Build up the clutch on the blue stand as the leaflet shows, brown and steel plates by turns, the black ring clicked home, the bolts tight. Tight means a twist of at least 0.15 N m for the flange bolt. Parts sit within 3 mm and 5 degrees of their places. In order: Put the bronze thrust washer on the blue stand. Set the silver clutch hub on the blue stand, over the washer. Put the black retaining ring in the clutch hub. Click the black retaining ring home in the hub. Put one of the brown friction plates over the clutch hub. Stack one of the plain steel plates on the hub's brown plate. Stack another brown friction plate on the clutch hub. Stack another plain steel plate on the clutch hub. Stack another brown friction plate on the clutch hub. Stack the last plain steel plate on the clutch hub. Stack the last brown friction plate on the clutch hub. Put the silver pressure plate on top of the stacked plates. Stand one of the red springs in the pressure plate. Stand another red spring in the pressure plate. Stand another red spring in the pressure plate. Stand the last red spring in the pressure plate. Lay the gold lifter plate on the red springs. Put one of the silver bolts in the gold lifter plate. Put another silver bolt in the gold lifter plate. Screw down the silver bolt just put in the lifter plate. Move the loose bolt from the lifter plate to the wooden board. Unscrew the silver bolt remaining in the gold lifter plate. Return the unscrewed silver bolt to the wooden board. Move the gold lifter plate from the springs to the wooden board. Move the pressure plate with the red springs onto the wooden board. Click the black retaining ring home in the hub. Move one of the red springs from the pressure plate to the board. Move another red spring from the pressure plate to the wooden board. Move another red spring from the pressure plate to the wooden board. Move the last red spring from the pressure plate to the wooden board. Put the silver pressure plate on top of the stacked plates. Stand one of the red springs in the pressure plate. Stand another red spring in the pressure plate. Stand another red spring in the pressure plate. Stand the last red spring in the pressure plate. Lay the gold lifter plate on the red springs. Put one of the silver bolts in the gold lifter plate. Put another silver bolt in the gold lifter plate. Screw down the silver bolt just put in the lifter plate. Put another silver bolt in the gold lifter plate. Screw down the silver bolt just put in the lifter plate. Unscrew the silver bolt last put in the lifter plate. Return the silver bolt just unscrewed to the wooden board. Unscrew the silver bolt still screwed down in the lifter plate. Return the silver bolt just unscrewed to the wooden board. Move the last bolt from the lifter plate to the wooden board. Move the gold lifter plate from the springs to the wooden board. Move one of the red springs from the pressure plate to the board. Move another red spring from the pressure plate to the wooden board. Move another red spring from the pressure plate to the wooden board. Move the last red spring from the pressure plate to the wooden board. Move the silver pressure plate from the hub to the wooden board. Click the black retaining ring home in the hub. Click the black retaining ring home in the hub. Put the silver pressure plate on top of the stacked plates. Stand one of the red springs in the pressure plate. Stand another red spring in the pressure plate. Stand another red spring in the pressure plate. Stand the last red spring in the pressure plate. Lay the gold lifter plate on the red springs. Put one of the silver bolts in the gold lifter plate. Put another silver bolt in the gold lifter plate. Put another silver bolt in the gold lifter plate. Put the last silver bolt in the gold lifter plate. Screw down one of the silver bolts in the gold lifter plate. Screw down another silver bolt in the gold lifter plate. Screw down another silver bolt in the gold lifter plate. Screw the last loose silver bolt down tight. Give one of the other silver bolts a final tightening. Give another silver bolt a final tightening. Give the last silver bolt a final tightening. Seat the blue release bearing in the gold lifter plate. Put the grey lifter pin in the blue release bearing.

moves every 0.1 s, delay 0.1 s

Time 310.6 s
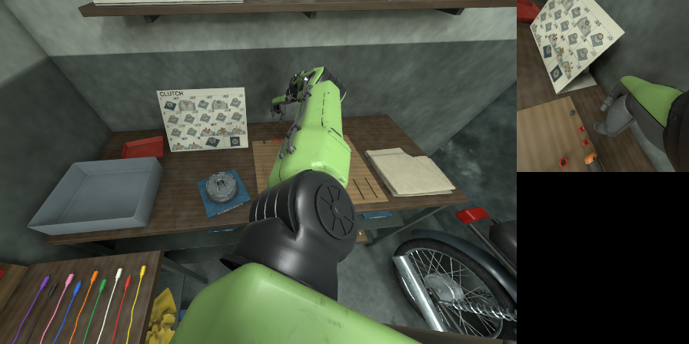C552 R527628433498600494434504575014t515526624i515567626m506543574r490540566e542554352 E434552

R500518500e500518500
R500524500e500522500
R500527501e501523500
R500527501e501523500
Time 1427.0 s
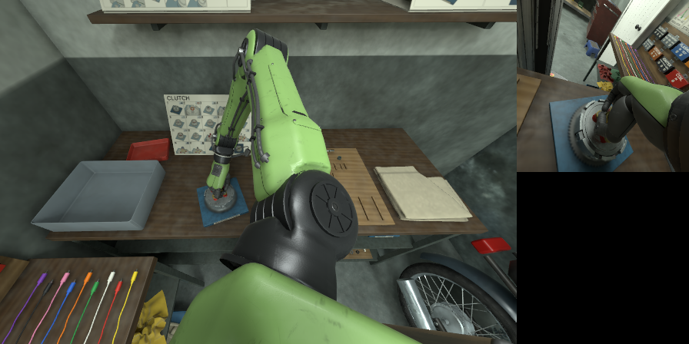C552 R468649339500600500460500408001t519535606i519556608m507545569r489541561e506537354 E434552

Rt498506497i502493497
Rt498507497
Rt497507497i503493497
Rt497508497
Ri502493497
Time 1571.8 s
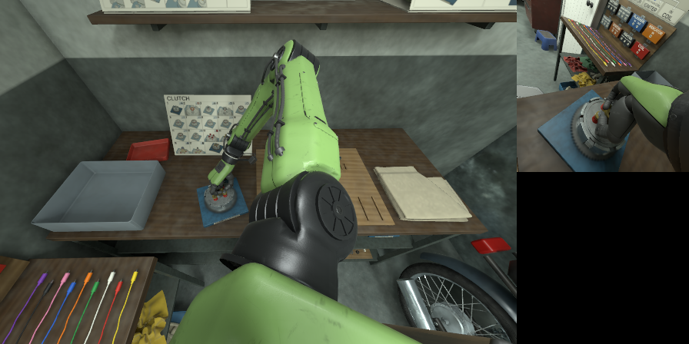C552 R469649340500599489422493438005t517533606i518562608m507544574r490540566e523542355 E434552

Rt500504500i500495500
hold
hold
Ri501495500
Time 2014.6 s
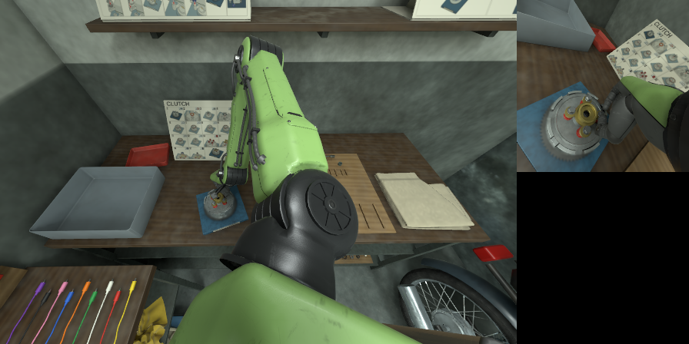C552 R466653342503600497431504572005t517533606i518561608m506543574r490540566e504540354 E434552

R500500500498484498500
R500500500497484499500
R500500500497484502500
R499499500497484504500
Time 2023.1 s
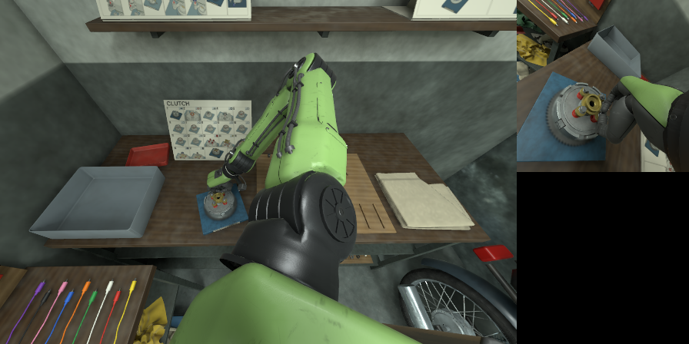C552 R465652342501599511400502497000t518534606i519555608m506543574r490540565e535548354 E434552

R500499500497507501500m500500497r500500497
R500500500494513502500t501507497i502492496m500500497
R501500501493515502500t501508496i502491495m500500497r500500497
R501500500493515501500m500500497r500500497
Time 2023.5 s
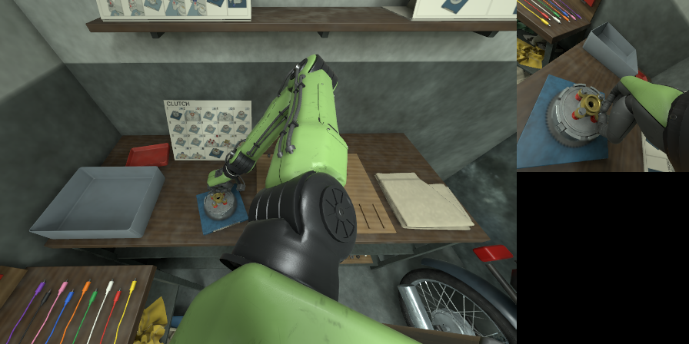C552 R466652342501600507400501507000t517535606i519555608m507544569r490540561e536549354 E434552

R501501500493516500500m500500497
R500501500494516499500m500500497r500501498
R501500500496516497500
R501500500498516495500m500501498r500501498
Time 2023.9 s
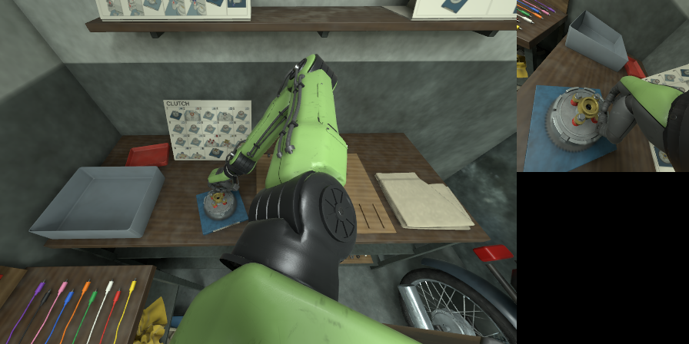C552 R465652342501600497405502530000t518535606i519555608m507544566r490540558e534548354 E434552

R500500499500516495500
R500500499502517496500
R501500499503517498500m500501499r500502499
R501500499503516499500
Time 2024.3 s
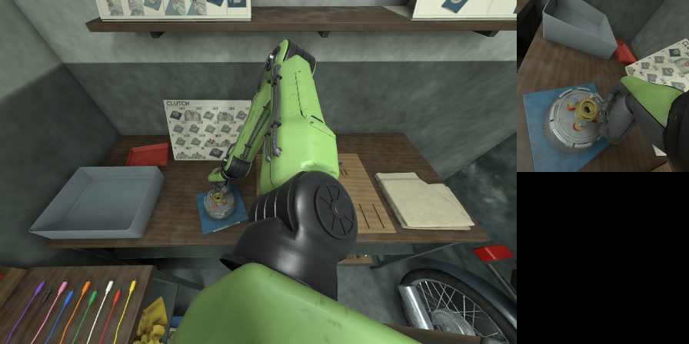C552 R466652342506600495415508552000t518535606i519555608m507545564r490541556e519541355 E434552

R501500499503516501500
R501501499501516503500
R501501499498516505500
R502501499496514506500t501506497i501493497
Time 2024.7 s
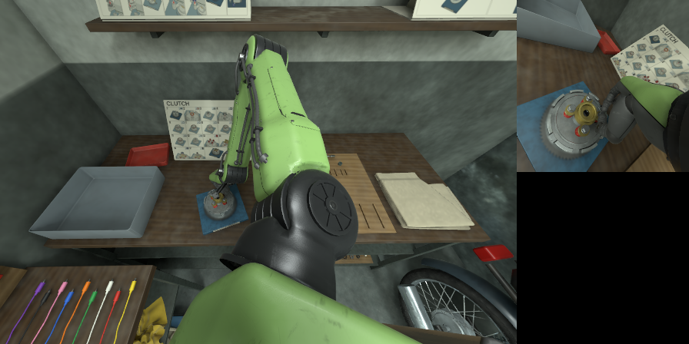C552 R466652343503600497430504572000t518535606i519555608m506545563r490543556e505539354 E434552

R501501499497509504500t500502499i500498499
Rt500499500i500501500
Rt500498500i500502500
Rt500496500i500504500
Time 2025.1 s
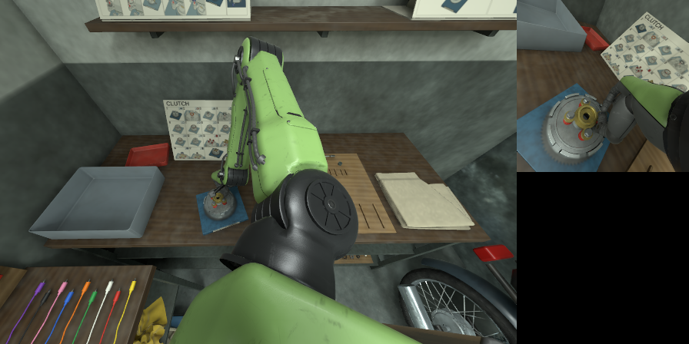C552 R466652342496600494441503581000t518535606i519556608m506545563r490543556e504540354 E434552

hold
Rt500499500i499504500m500500501r500499501
Rm500499505r500498505
Rm500498507r500499505
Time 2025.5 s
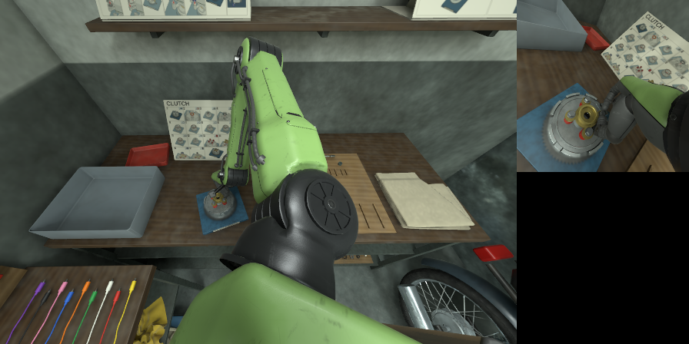C552 R466652342497600494441503581006t518532606i519560608m506545563r490543556e503540354 E434552

Rm500498508r500499505
Rm500500506r500499505
Rm500500504r500499505
hold
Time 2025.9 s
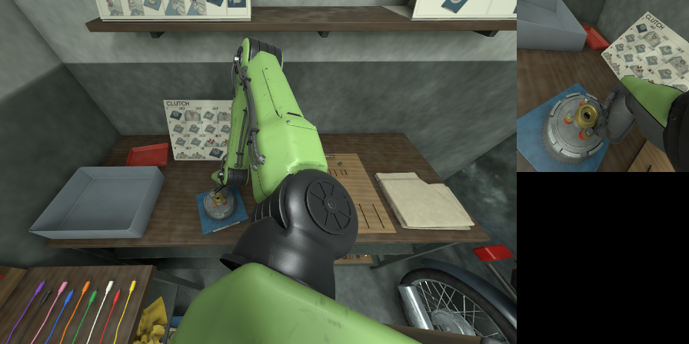C552 R466652342497600494441503581005t518532606i518561608m506543572r490541562e503540354 E434552

R500500500500499499500
R499499500502493497500
R499499500504487495500
R499500500502484494500
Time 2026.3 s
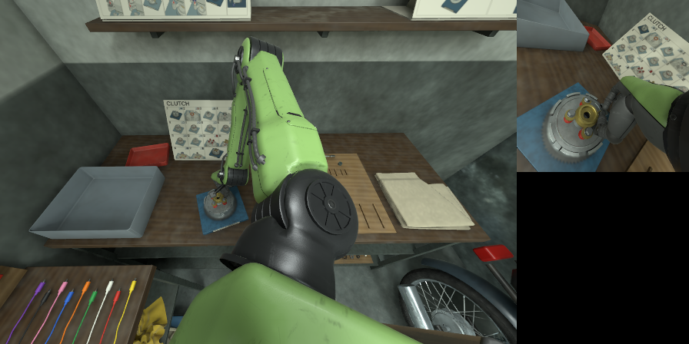C552 R466652342499600495437503578005t518532606i518561608m506543574r490541566e504540354 E434552

R499500500500484495500
R500499500498484497500
R500499500497484499500
R500500501496484501500
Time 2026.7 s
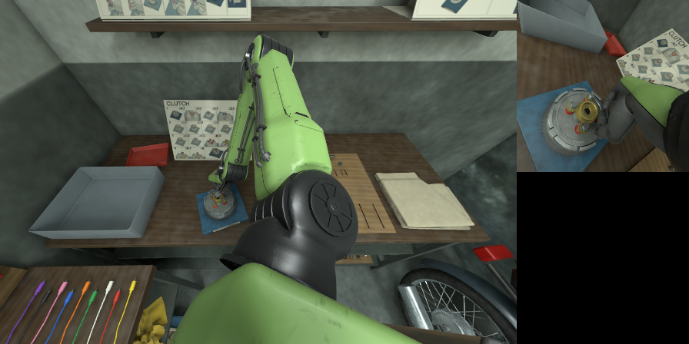C552 R466652342507600497421507561005t518532606i518561608m506543574r490541566e511540355 E434552

R500500500497484503500
R500499500499484505500
R500499500501484506500
R500499499503484505500
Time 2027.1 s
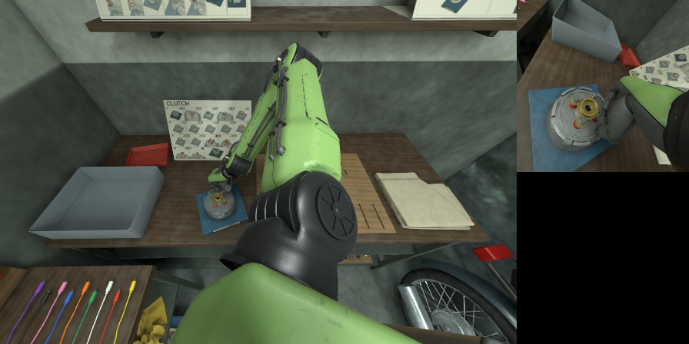C552 R466652342504600494408506540005t518532606i518561608m506543574r490541566e528545355 E434552

R500500499505484502500
R499500499507484500500
R498500499508484499500
R499500499507485498500
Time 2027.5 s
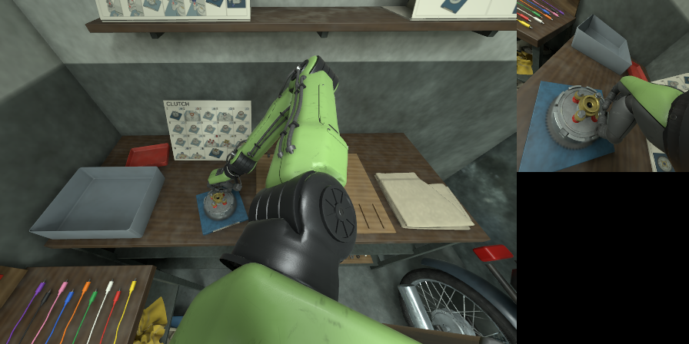C552 R466652342501600502401500516005t518532606i518561608m506543574r490541566e536549354 E434552

R500500499506486498500
R500499499504491499500
hold
hold
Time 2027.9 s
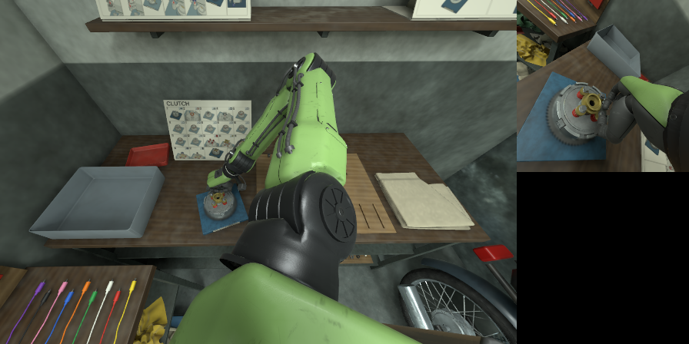C552 R465652342502599511400502497005t518532606i518561608m506543574r490541566e534548354 E434552

Rt500504500i500495499
Rt500505500i500494499
hold
Ri501495500
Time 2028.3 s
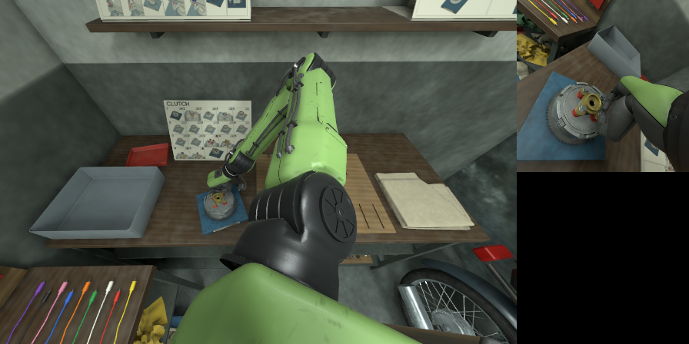C552 R465652342502599511400502497000t518536606i518557608m507543574r490541566e534548354 E434552

Rt500498499i500499499
Rt500501498i501496498m500500499r500500499
Rt501505496i501494495m500500497r500500497
Rt501506497i502493496
Rt501507497i502492496m500500497r500500497
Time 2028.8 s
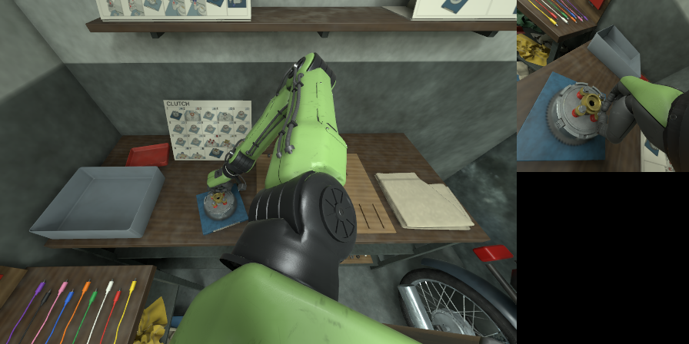C552 R465652342502599511400502497000t518535606i519556608m507543572r490541564e534548354 E434552

Ri501492496m500500497r500500497
Rm500500497
R500500500497506501500m500500497r500500497
R500501501494512502500m500500497
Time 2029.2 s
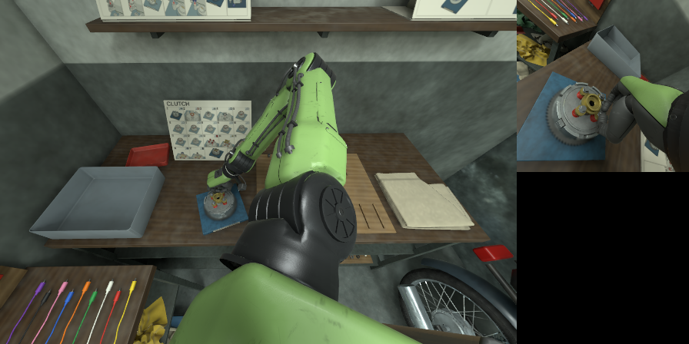C552 R465652342502599511400502498000t518535606i519556608m507543568r490541560e534548354 E434552

R501501501493515502500m500500497r500501497
R501500501493516501500
R501500501493516500500m500501497r500501498
R501500501494515499500
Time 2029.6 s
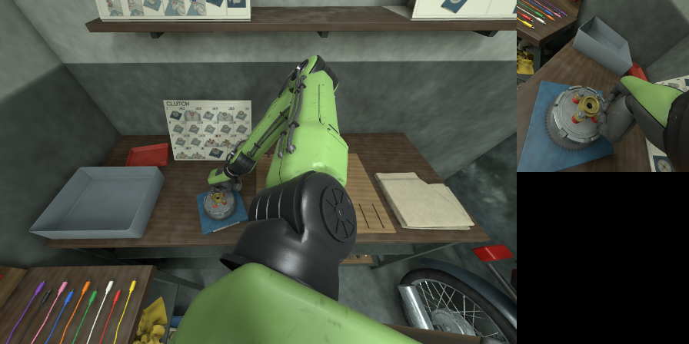C552 R465652342501600500402501521000t518535606i519556608m507543565r490542557e536549354 E434552

R501500500496515497500r500501499
R501500500498516495500
R500501500500516495500
R500501500501516496500
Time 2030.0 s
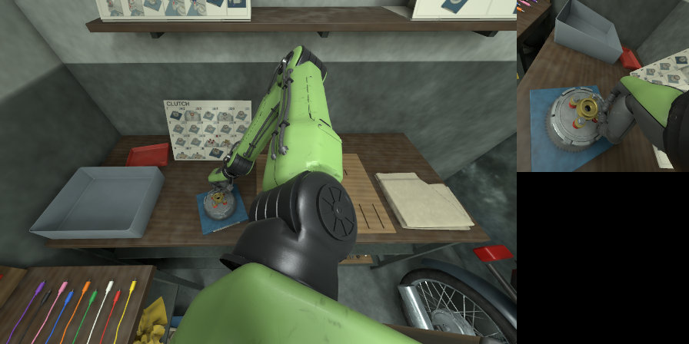C552 R466652342505600494410507543000t518535606i519556608m507544563r490543556e528545355 E434552

R501500499502516498500
R501500499503515499500
R501500500503515500500
R501500499502515502500
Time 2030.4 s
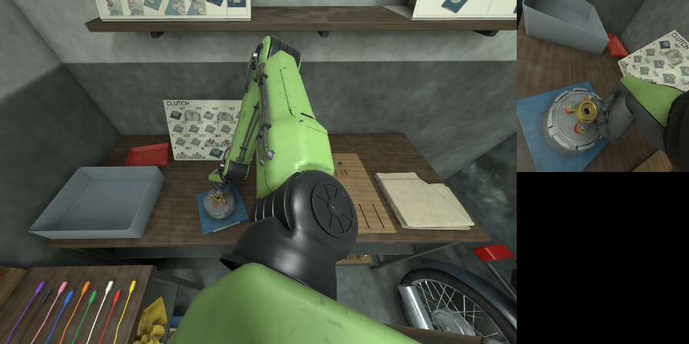C552 R466652342506600496422507563000t518535606i519555608m507544563r490543556e513540355 E434552

R502500499500516504500
R502500500497515505500
R502501500495515506500
R502501500494514506500t500506497i501494497
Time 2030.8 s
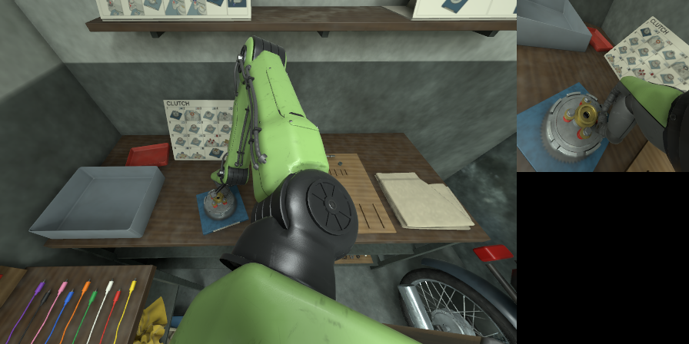C552 R466652342498600494438503579000t518535606i519555608m507544563r490543556e505540354 E434552

R501500500496509504500t500502499i500498499
Rt500499500i500501500
Rt500498500i500502500
Rt500495502i499504500
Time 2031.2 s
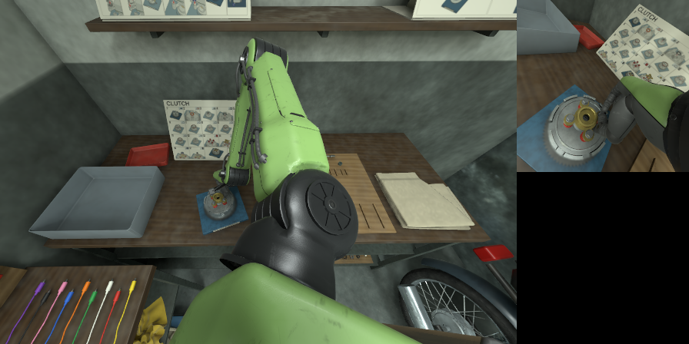C552 R466652342492599490448504585000t518535606i519556608m507544563r490543556e506541355 E434552

Rt500498500i499505500m500500502r500499501
Rm500499506r500499505
Rm500498507r500497506
Rm500499507r500498506
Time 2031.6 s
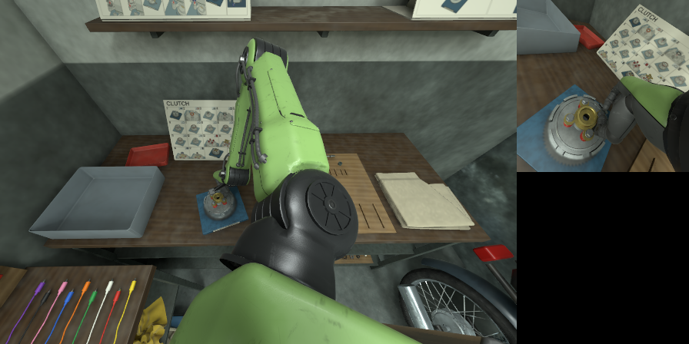C552 R466652342492599490447504585005t518532606i518561608m507544567r490542559e506541355 E434552

Rm500500505r500499505
Rm500500502
Rm500500502
Rm499501502r500500501
Rr500500501
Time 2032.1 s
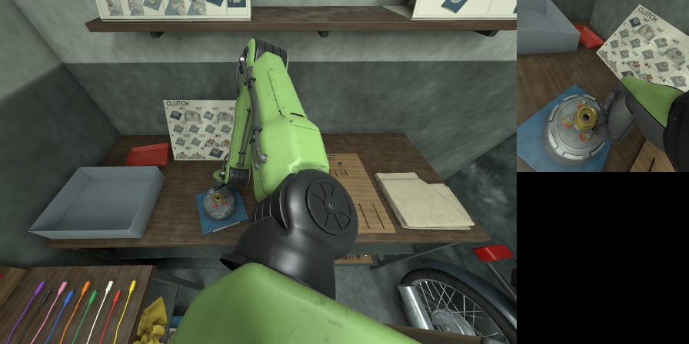C552 R466652342492599490447504585004t518533606i518561608m507543573r490540565e506541355 E434552

R499500499502496498500
R499500499503492496500
R499500499504491496500
R499499500504491496500
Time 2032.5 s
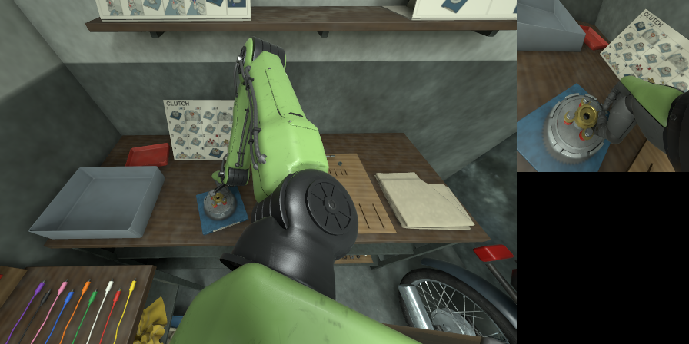C552 R466652342496600493441504581005t518533606i518562608m506544574r490540566e505540355 E434552

R499500499504488495500
R499500500503484494500
R499499500500483495500
R500499500497483498500
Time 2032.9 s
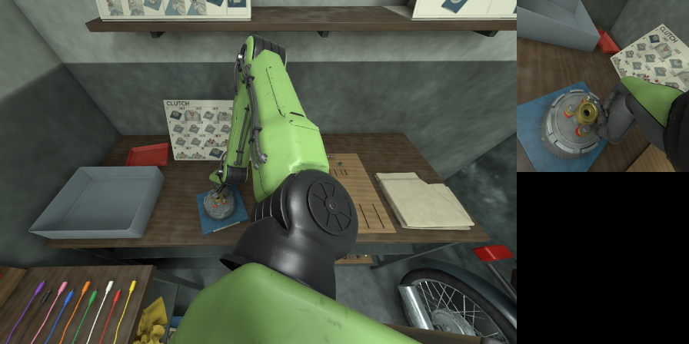C552 R466652343505600498426505568005t518533606i518562608m506544574r490540566e505539354 E434552

R500499500496483500500
R500500500497482502500
R500500500498482504500
R500500499499483505500
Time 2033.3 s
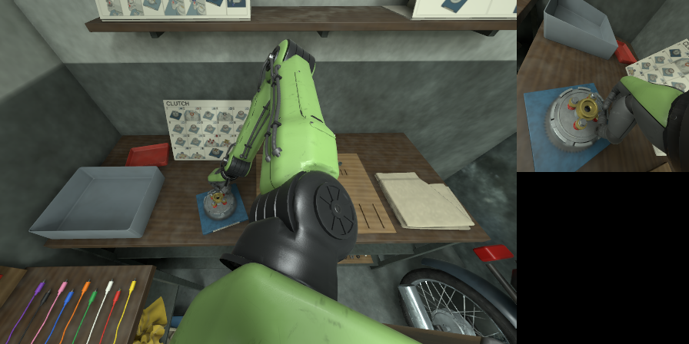C552 R466652342505600495411507546005t518533606i518562608m506544574r490540566e521542355 E434552

R500500499502483505500
R500500499506483503500
R499500499507483501500
R498500499507483499500
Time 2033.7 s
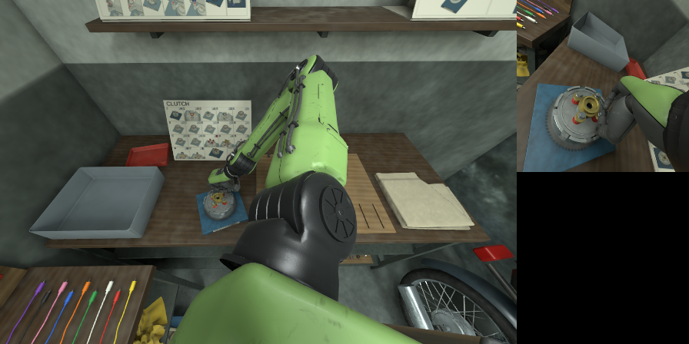C552 R466652342501600500402501522005t518533606i518562608m506544574r490540566e535549354 E434552

R499500499508483499500
R499500499508484499500
R500500499504490499500
R500500499
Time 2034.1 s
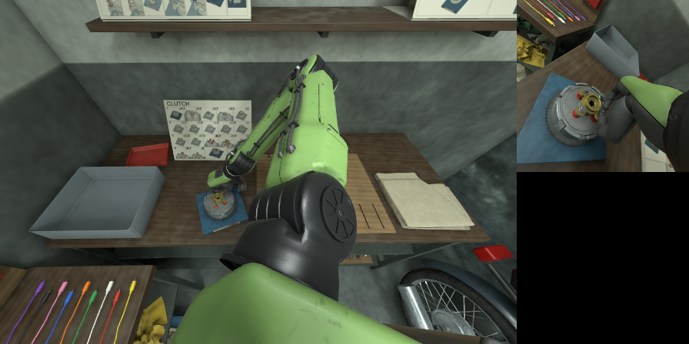C552 R465652342501599511400501498005t518533606i518562608m506544574r490540566e536549354 E434552

hold
Rt500504500i501496500
Rt500505500i501495500
Ri501495500
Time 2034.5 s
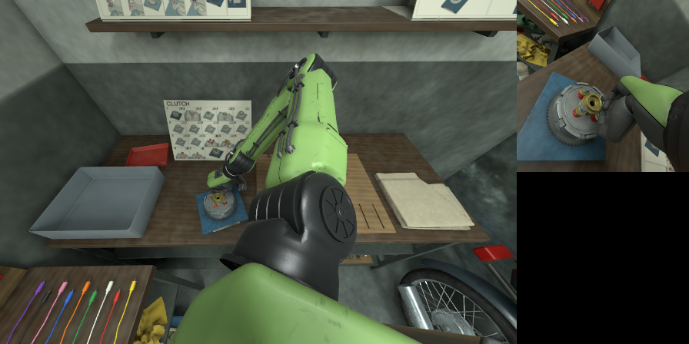C552 R466652342501599511400502497002t518534606i518560608m506544574r490540566e535548354 E434552

Ri500495500
Rt500497500i500495500
Rt500498499i500498499
Rt500502498i501496497m500500498r500501498
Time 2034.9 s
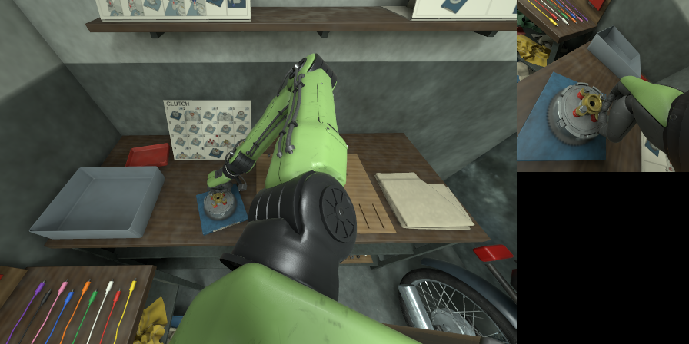C552 R465652342501599511400502497000t518535606i519556609m506544574r490540566e535548354 E434552

Rt500506496i501494495m500500497r500500497
Rr500500497
Rt501508497i502492496m500500497r500500497
Rm500500497r500500497
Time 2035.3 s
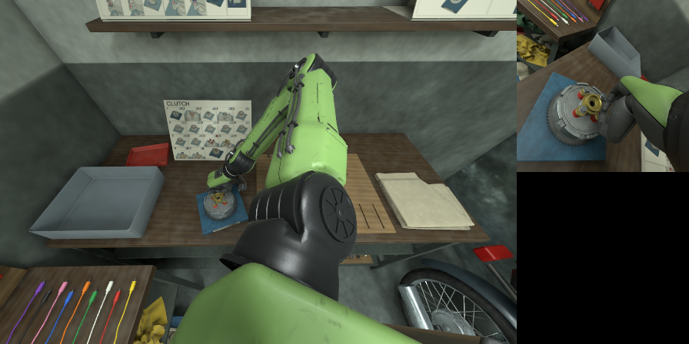C552 R466652342501599511400502497000t518535605i519556608m506544571r490540563e535548354 E434552

Rm500500497r500500497
R500500500500501500500m500500497r500500497
R500500500497507501500i500492495m500500497r500501497
R501500500495513501500
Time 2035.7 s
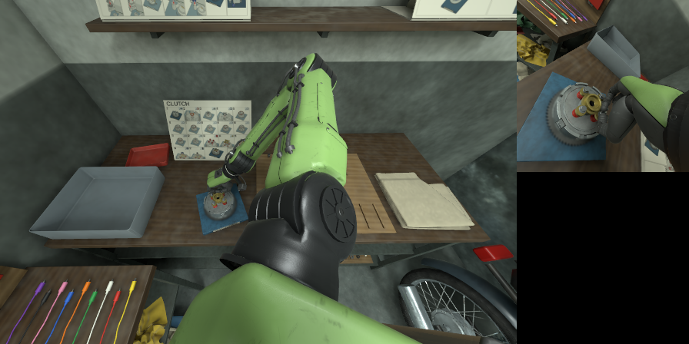C552 R465652342501599511400501499000t518536606i520556609m506544568r490540559e534548354 E434552

R501500501493515501500m501500497r500501498
R501501501493516502500
R501500501493516501500
R501500501493516499500m500501498r500501499
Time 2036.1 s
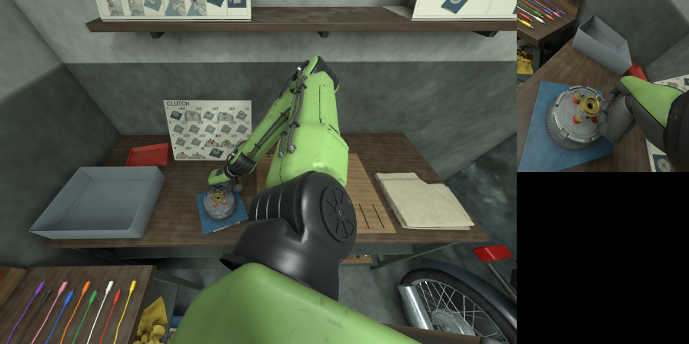C552 R466652342500600500402500522000t517536606i518556609m507544564r490542557e536550354 E434552

R501500501495516496500
R500501501498516495500
R500501500501516495500
R500500499502516496500
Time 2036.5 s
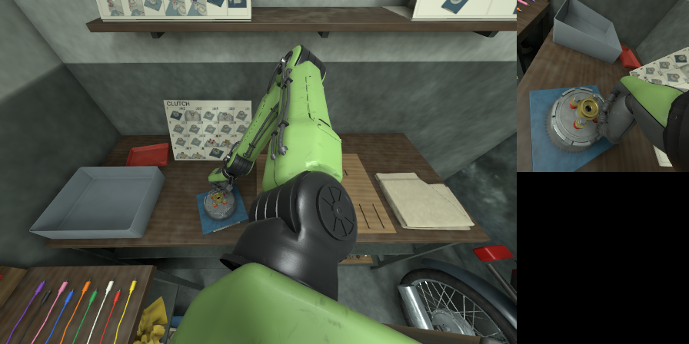C552 R466652342505600494411507544000t518535606i519556608m507545563r490543556e528545355 E434552

R501500500503516498500
R501500500503516499500
R501500500503516501500
R501500499501516503500
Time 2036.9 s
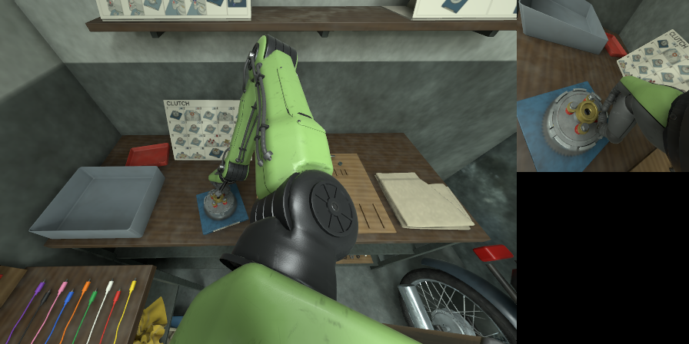C552 R466652342505600497424506565000t518535606i519556608m507545563r490543556e511540355 E434552

R501501500498516505500
R502501500496515506500t500506497i501494497
R502501500497509504500t500502499i500498499
Rt500499500i500501500
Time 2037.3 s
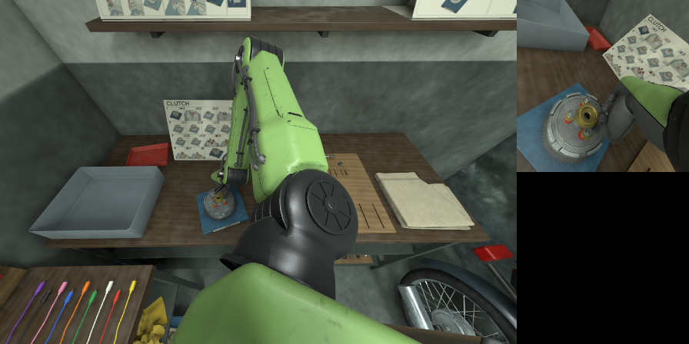C552 R466652342497600494440503580000t517535606i519556608m507545563r490543556e504540354 E434552

Rt500497500i500502500
R500500500500500500500t500495501i499504500
Rt500497500
Rt500499500i499504500m500499503r500499503
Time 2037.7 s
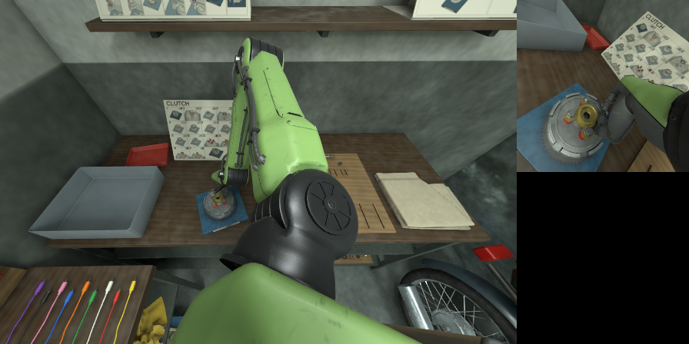C552 R466652342497600493441503581005t517532607i518559608m507545563r490543556e504540354 E434552

Rt500501500i500502500m500499506r500499505
Rm500500507r500499505
Rm500500506r500499506
Rm499500506r500499505
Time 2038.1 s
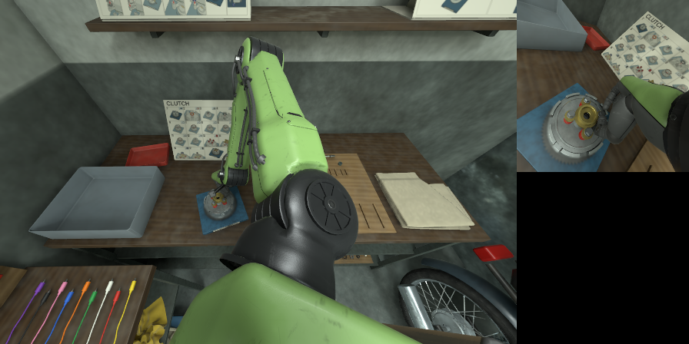C552 R466652342497600493441503580005t517532607i518561608m507544569r490541561e504540354 E434552

hold
hold
R499500499502493497500m500500501r500500501
R499500499504486494500
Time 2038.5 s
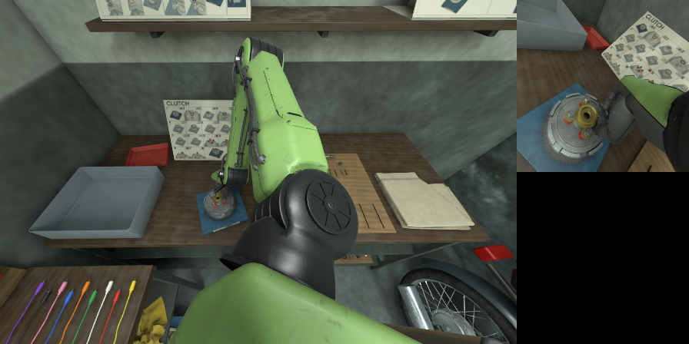C552 R466652342497600494440503580005t517533607i518562608m506544574r490540565e504540354 E434552

R499499500503484494500
R499499500500484495500
R500499500498484497500
R501499500497484499500
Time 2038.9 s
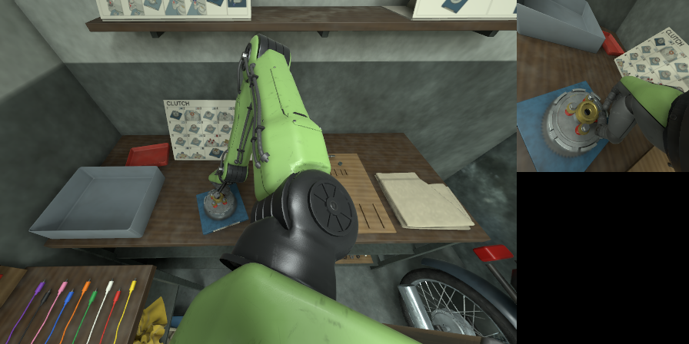C552 R466652342506600497423507563005t517533607i518562608m506543574r490540566e508539355 E434552

R500499501496484501500
R500500500497484503500
R500500500499484505500
R500500499501484506500
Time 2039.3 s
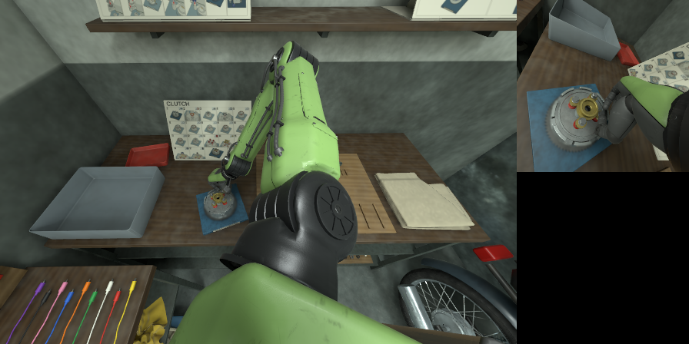C552 R466652342505600494410507542005t517533607i518562608m506543574r490540566e523543355 E434552

R500499499503484505500
R500500499505484502500
R499500499507484500500
R498500499507485499500
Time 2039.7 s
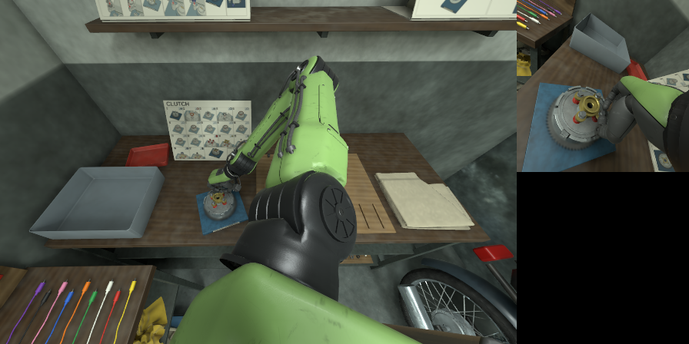C552 R466653342501600501402501519005t517533607i518562608m506543574r490540566e536549354 E434552

R499500499507485499500
R500500499507486498500
R500500499504491499500
hold
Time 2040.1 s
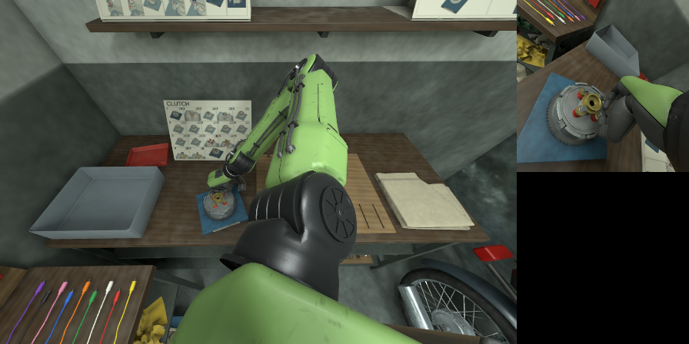C552 R466652342501599511400502498005t517533607i518562608m506543574r490540566e535549354 E434552

R499500500
Rt500504500i500495500
Rt500505500
Ri501494500
Ri501494500
